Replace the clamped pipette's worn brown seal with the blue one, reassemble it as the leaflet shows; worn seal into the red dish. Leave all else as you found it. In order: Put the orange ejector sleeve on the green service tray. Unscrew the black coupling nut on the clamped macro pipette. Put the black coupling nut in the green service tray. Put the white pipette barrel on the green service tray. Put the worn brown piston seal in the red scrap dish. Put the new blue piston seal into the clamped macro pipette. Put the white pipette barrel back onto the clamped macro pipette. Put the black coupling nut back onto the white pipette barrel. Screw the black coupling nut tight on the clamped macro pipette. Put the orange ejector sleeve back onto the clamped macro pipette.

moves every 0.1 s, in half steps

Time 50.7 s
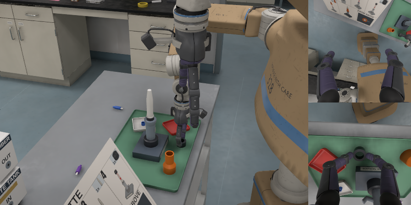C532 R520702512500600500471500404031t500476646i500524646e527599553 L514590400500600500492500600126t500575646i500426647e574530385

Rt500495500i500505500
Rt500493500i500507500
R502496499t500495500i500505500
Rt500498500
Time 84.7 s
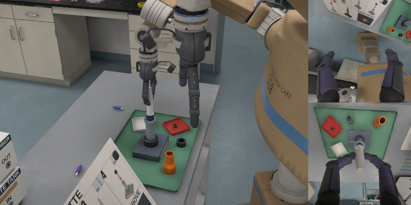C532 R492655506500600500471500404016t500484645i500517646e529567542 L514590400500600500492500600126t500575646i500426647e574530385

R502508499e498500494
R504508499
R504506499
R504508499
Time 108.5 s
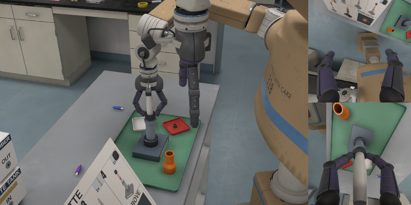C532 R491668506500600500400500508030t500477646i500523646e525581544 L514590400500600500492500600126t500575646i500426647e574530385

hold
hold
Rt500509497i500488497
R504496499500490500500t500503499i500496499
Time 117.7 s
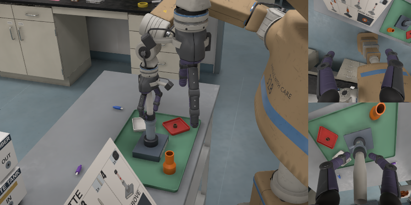C532 R492668506500600500452500412046t500468646i500531647e526576543 L513590400500600500492500600126t500575646i500426647e574530385

R504496499501394502500
R504498499501392513500
R506498500499392524500
R508496503494396528500
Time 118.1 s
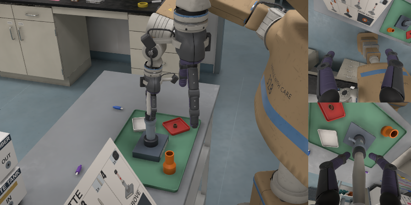C532 R492668506490599496528499404046t500468646i500531647e528573546 L513590400500600500492500600126t500575646i500426647e574530385

R506496504490396528500
R504496505484396524500e533532582
R501498504478396522500
R500504504474394517500
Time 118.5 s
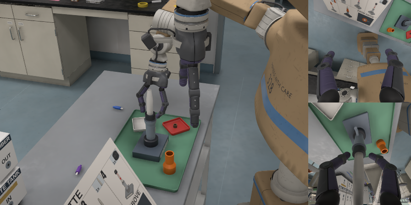C532 R492668506485595472587499450046t500468646i500531647e535577562 L514590400500600500492500600126t500575646i500426647e574530385

R498508505475394512500e513540532
R497508503483394507500e485524489
R497506499493400503500e461512451
R498500494499436503500
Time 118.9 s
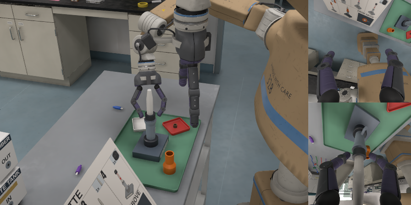C532 R491670507508591460598500520046t500468646i500531647e533582561 L513590400500600500492500600126t500575646i500426647e574531385

hold
hold
R505498502500500500500
hold
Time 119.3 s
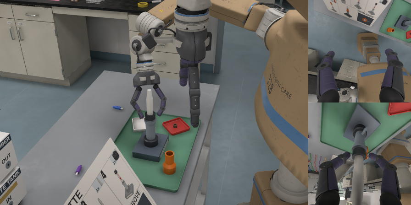C532 R492670507510591460597500525046t500468646i500531647e532582559 L514590400500600500492500600126t500575646i500426647e574530385

hold
hold
hold
hold
R504498499
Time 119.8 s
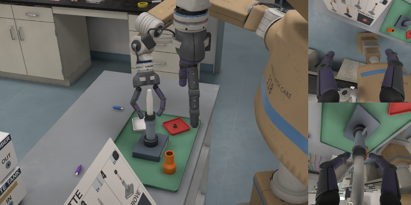C532 R492670507510591460597500525046t500468646i500531647e532583559 L513590400500600500492500600126t500575646i500426647e574530385

R503498497
hold
hold
hold
Rt500505500i500495500
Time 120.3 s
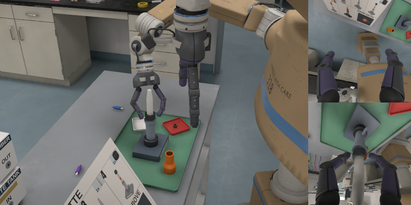C532 R492670506510591460597500525046t500468646i500531647e532583559 L514590400500600500492500600126t500575646i500426647e574530385

hold
Rt500505500i500495500
Rt500505500i500495500
Rt500505500i500495500
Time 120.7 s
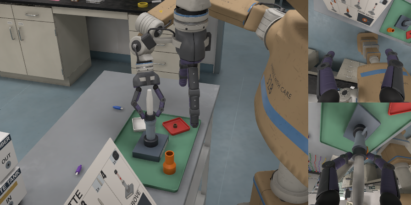C532 R492670506510591460597500525035t500474646i500526647e532583559 L514590400500600500492500600126t500575646i500426647e574530385

Rt500501500i500495500
Rt500502499i500498499
Rt500512496i500484494
Rt500522491i500471487
Rt500528488i500463481
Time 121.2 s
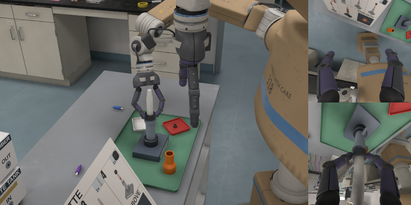C532 R491670506510591460597500524029t500477645i500522646e532583559 L513590400500600500492500600126t500575646i500426647e574530385

R504496499502518499500
R506494500502550499500
R506494500500574500500
R508494499500584500500
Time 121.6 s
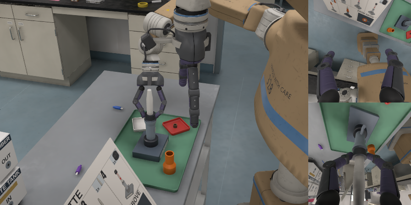C532 R492670506494591460599500486028t500477645i500522646e536585565 L514590400500600500492500600126t500575646i500426647e574530385

R508494499500586500500
R507494497500584500500
R507494495500582500500
R507494495500582500500
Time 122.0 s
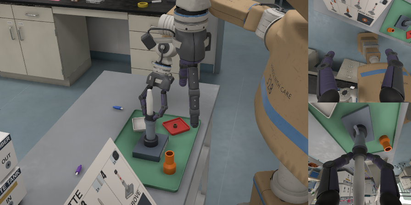C532 R492670506472591471573500432028t500477645i500522646e539587570 L514590400500600500492500600126t500575646i500426647e574530385

R507494495500572500500e480490476
R505494496498554501500e478490472
R505494496500538500500
R505494496500532500500
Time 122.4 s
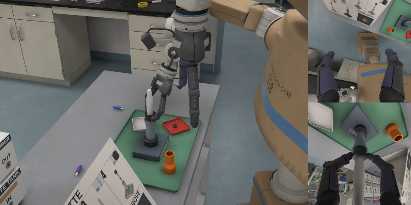C532 R492670506463591483542500409028t500477645i500522646e536586566 L514590400500600500492500600126t500575646i500426647e574530385

R505494496500534500500
R505494496500534500500
R505494496500532500500
R505494496500532500500
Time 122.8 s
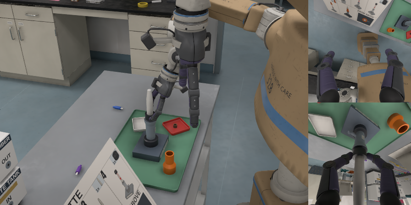C532 R492670506460591491523500403028t500477645i500522646e532585560 L513590400500600500492500600126t500575646i500426647e574530385

R505494496500534500500
R505494496500534500500e480488461
R505494496500532500500
R504496494500534500500e482484455
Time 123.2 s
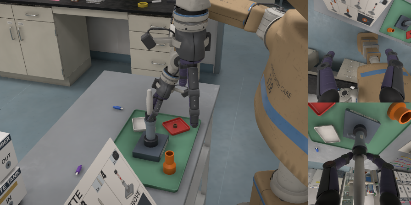C532 R492670506459591502496500400028t500477645i500522646e528583552 L513590400500600500492500600126t500575646i500426647e574530385

R504496494500534500500e484476450
R504494494499534498500
R504494494499534498500e488482453
R504496494500534500500e489478451
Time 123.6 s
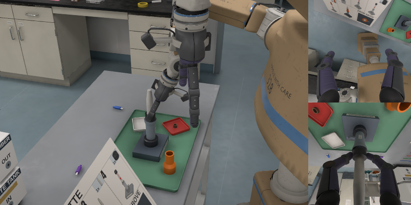C532 R492670506461591511472500404028t500477645i500522646e525579543 L513590400500600500492500600126t500575646i500426647e574530385

R502496495500534500500
R502496495500534500500e493488455
R503496497500530500500
R503494497500522500500e498488468
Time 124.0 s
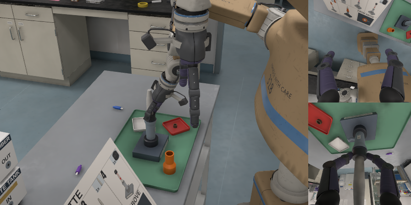C532 R492670506464591520452500412028t500477645i500522645e524576534 L514590400500600500492500600126t500575646i500426647e574530385

R503496497499516498500
R503496497500512500500
R503496497500512500500
R503496497500512500500
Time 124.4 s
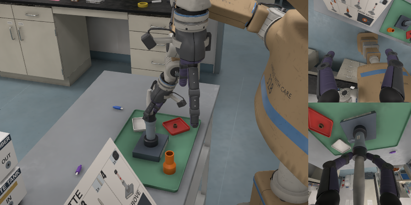C532 R492670506466591523445500417028t500477645i500522645e523575531 L514590400500600500492500600126t500575646i500426647e574530385

R501496497500514500500
R501496497500514500500
R501496497500514500500
R502496499500500500500
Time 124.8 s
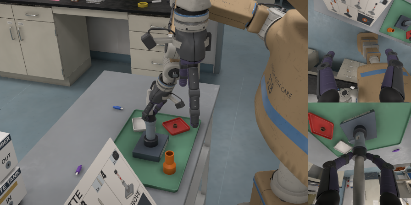C532 R492670505468591525439500421028t500477646i500521645e523575529 L514590400500600500492500600126t500575646i500426647e574530385

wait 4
Rt500523491i500469487
Rt500510497i500486496
R504496499t500499500i500501500
Rt500497500i500502500
Rt500496500i500504500
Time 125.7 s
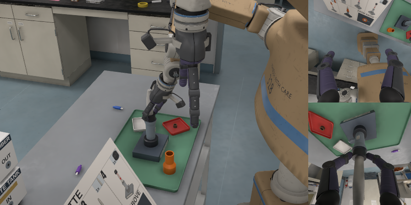C532 R492670505467591524441500419033t500474646i500524646e523575530 L514590400500600500492500600126t500575646i500426647e574530385

Rt500493500i500508501
Ri500508501
hold
hold
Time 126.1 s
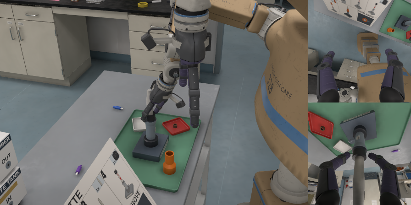C532 R492670505468591524441500420047t500468646i500531647e523575530 L514590400500600500492500600126t500575646i500426647e574530385

Ri500501500
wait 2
R504498499
hold
R506496498
R515494490e501490487
R532490477500498500500e504478473
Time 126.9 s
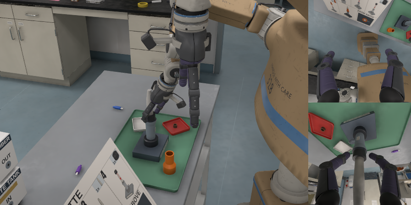C532 R493670504467591524440500420048t500467646i500532647e523574529 L513590400500600500492500600126t500575646i500426647e574530385

R544492459495492493500e505480474
R552496442490484485500e503490486
R544510433482472471500
R530524430477464460500
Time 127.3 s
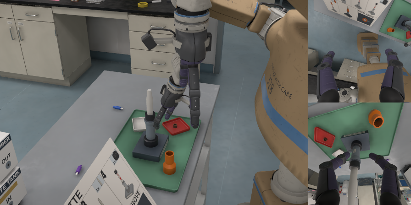C532 R503670493476596515450501413048t500467646i500532647e524572526 L514590399500600500492500600126t500575646i500426647e574530385

R519540430479464459500
R514552432483470464500
R511552446489482478500
R511544463494492491500
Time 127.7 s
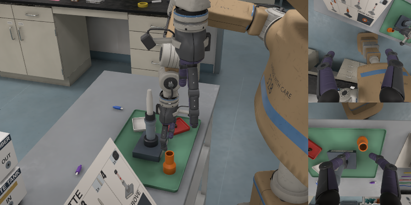C532 R506681479499600501469501405048t500467646i500532647e521582523 L513590400500600500492500600126t500575646i500426647e574530385

R508526482
hold
R503500501
hold
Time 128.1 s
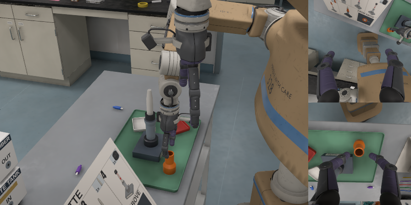C532 R507684477500600500470500404048t500467646i500532647e520585521 L514590400500600500492500600126t500575646i500426647e574530385

hold
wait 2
R501496502
hold
hold
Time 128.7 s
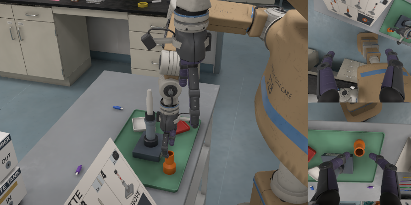C532 R507684477500600500470500404048t500467646i500532647e520585521 L514590400500600500492500600126t500575646i500426647e574530385

hold
R503522501
R503548501
R503554501
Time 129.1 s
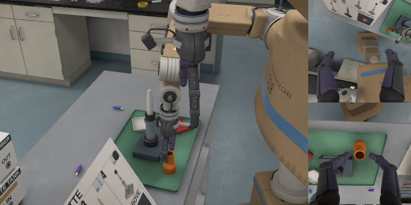C532 R507691477500600500470500405048t500467646i500532647e519589520 L514590400500600500492500600126t500575646i500426647e574530385

R502544499
R504522499
hold
hold
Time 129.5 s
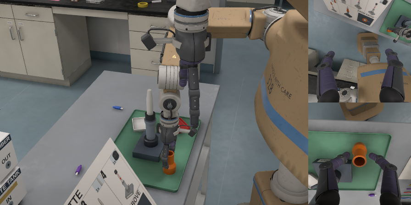C532 R507696477500600500470500404048t500467646i500532647e519593519 L514590400500600500492500600126t500575646i500426647e574530385

hold
Rt500505500i500495500
hold
R503498501t500505500i500495500
Rt500505500i500495500
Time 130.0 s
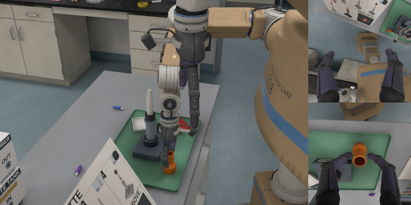C532 R507696477500600500470500404039t500472646i500528647e519593519 L514590400500600500492500600126t500575646i500426647e574530385

Rt500505500i500495500
Rt500505500i500495500
Rt500505500i500495500
Rt500505500i500495500
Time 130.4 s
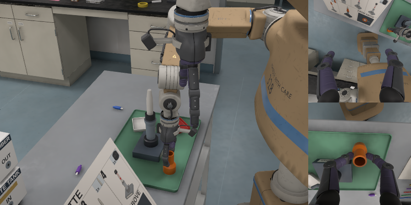C532 R507696477500600500470500404027t500478646i500522647e519593520 L514590400500600500492500600126t500575646i500426647e574530385

Rt500501500i500499500
Rt500513495i500480492
Rt500526487i500462479
Rt500535479i500452467
R502492499t500534481i500453469
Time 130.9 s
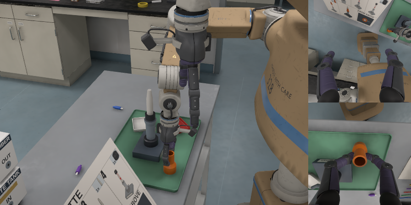C532 R507696477500600500470500404022t500481645i500520645e519593520 L514590400500600500492500600126t500575646i500426647e574530385

R502470499i500453469
R503444501t500528486i500458476
R500414504t500522490i500465482
R499396507t500516494i500473489e513430516
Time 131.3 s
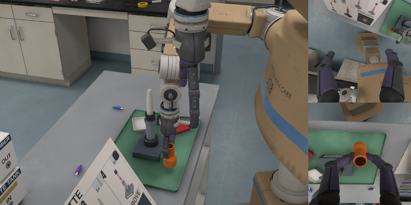C532 R507685478499600500470499404022t500481645i500520646e520586522 L514590400500600500492500600126t500575646i500426647e574530385

R494388513t500520492i500469485e518424519
R493388520t500524489i500464481e522428523
R489390526501498497500t500528486i500460477e525434524
R487390527t500531484i500456473e529436523
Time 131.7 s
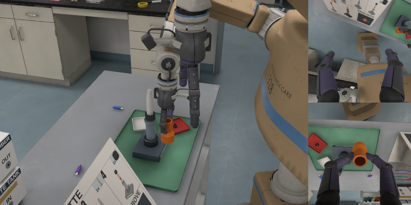C532 R505662482499600500471500404022t500481645i500520646e524570528 L514590400500600500492500600126t500575646i500426647e574530385

R487390527t500533481i500453468e531438518
R487392527e538434509
R486394529e544432502
R485402532e540442499
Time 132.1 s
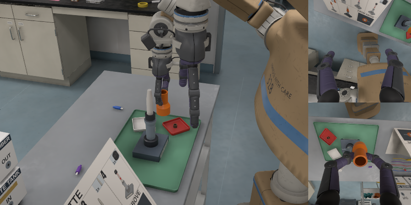C532 R501640488500600500471500404021t500482645i500520646e533556532 L514590400500600500492500600126t500575646i500426647e574530385

R479422545e535454501
R470446559e527466504
R466472565t500530484i500455472e514486507
R466492565t500525488i500462479e502502510
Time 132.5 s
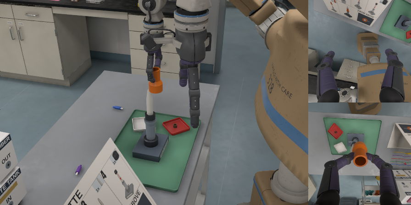C532 R495628499500600499471500404021t500482645i500520646e539549534 L514590400500600500492500600126t500575646i500426647e573530385

R476510548t500519492i500469485
R487518527t500514495i500476490
R497512510
hold
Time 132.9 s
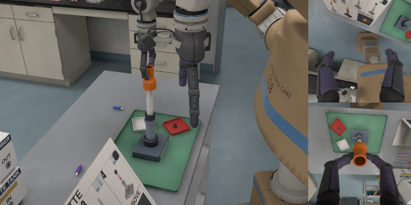C532 R491631506500600500471500404023t500480645i500520646e538551536 L513590400500600500492500600126t500575646i500426647e574530385

R504498499t500516494
hold
hold
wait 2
R505498496
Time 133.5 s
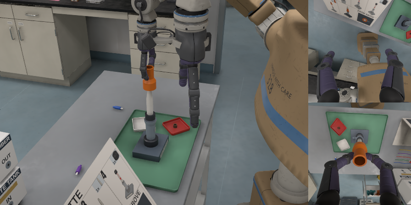C532 R491631506500600500471500404023t500480646i500520646e538551536 L514590400500600500492500600126t500575646i500426647e574530385

hold
hold
hold
R501510502
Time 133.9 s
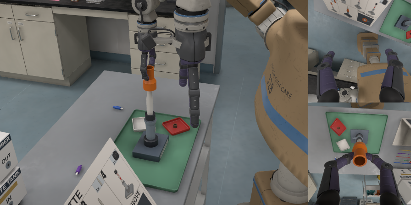C532 R491631506500600500471500404023t500480646i500520646e538551536 L514590400500600500492500600126t500575646i500426647e574530385

R501524504
R501542502
R502554499
R502562499
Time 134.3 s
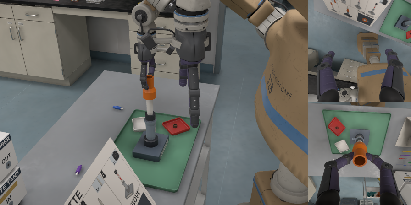C532 R491641506501600500471500404023t500480646i500520646e535555538 L514590400500600500492500600126t500575646i500426647e574530385

R504562499t500518493i500474489
R504562499e477544512
R504560500t500521490i500469485
R504556500t500516494i500476491
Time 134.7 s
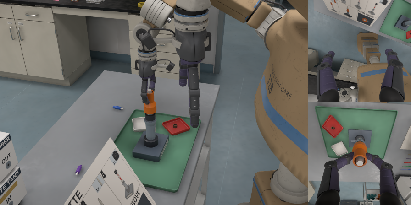C532 R491655507501600500471500404022t500481645i500520646e530564540 L514590400500600500492500600126t500575646i500426647e574530385

R504544499
R504524499
R502508499i500476490
hold
